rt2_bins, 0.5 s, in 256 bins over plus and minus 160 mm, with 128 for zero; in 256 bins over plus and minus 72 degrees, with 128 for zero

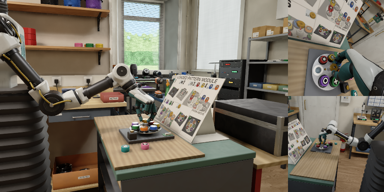R 567 -275 88, -1 1 -100, 84 -54 -1, 18, tips 12 30 124, 24 64 125, 6 63 124, -10 41 57, -22 41 52. Base. Camera 260 -1112 317, 33 93 -14, 94 -34 1

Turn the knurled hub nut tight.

0 128 128 128 127 127 62 248 130 129 128 128 128 128 128 128 128 128 129 128 128 128 128 128 128 128
